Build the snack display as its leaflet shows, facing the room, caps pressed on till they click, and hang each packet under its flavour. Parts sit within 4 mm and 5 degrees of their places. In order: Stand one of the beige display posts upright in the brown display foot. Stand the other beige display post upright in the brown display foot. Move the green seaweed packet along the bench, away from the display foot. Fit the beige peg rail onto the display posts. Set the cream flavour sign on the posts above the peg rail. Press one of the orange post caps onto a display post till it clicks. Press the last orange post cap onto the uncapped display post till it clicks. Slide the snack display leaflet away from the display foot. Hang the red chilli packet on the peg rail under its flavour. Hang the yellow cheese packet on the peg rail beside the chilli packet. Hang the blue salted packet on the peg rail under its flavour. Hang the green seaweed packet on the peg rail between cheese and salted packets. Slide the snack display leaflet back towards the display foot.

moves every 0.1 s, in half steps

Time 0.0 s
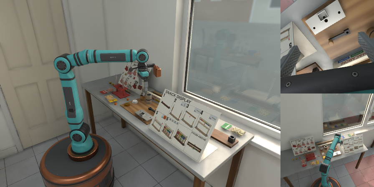C525 R502633559500600500468500595110

R497498501
R494480504501498498500
R490452511502496494500
R482418521505494491500
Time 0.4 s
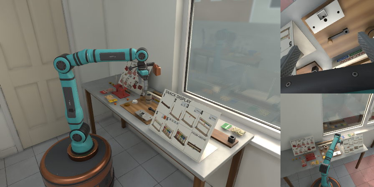C525 R501630560501600501467500594110

R475388529506492487500
R471370534507490486500
R470360536507488486500
R468358537508488484500
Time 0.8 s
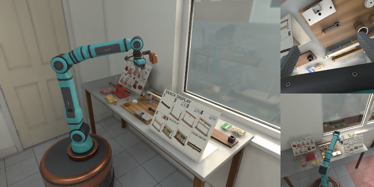C525 R497610565509600505462499592110

R469358539509488484500
R467358540509488484500
R465358541509486485500
R465358541511486483500
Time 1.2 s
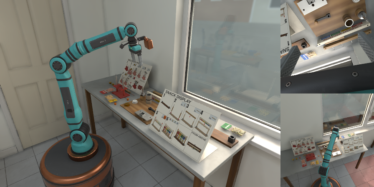C525 R492588572517598510455498589110

R465358543511486483500
R463358543510486482500
R462358545511486481500
R460360546511486481500
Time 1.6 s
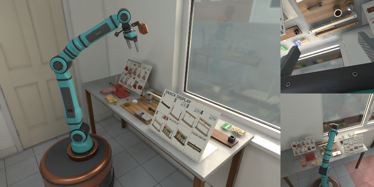C525 R487566579526595517448499586110

R461360546512486481500
R462364546511484481500
R462370547511484481500
R465388541510486483500
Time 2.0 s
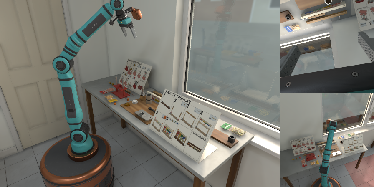C525 R481544586534591525441500581110

R471412533508490486500
R482444522
R490470512504496495500
hold
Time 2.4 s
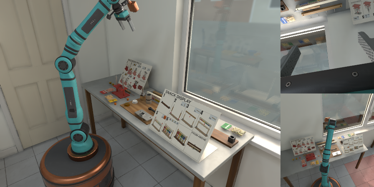C525 R478536589537588528438500579110

hold
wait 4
R496496499
hold
hold
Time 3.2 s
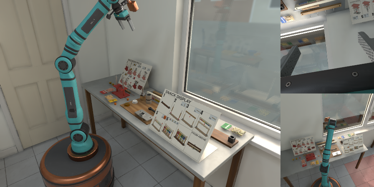C525 R478535589537588529438500579110

hold
hold
E498510
E493535
E486568
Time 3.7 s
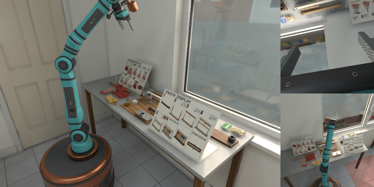C525 R478535589537588529438500579110

E480595
E478604
E480592
E487562
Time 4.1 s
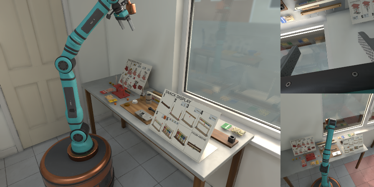C525 R478535589537588529438500579110

hold
hold
hold
hold
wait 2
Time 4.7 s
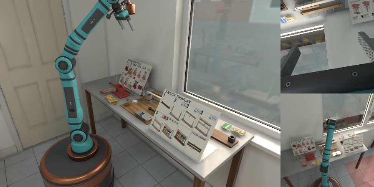C525 R478535589537588529438500579110

R528490500502504497460
R560486499505508494460
R598502498509520495460
R620530498515530497460
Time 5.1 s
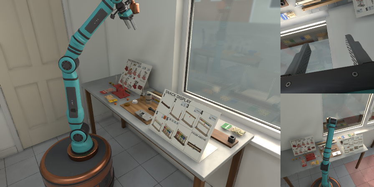C525 R488535589541587529443499582055

R623558498519538501463
R620578500521542504500
R611594500521542508500
R605604502520542510500
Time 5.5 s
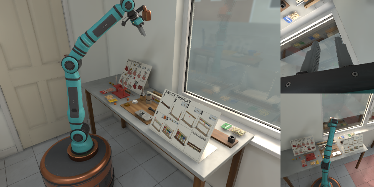C525 R507547589544585529462488592029

R596614501518542514500
R589620502518540515500
R585624503516540517500
R579626505514538520500
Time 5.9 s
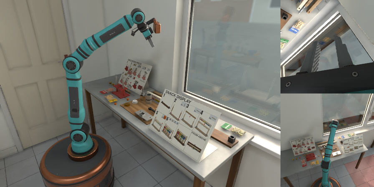C525 R522566590543586528485476596029

R574628506512538521500
R572630505511536524500
R568632505510536525500
R568632507510536526500
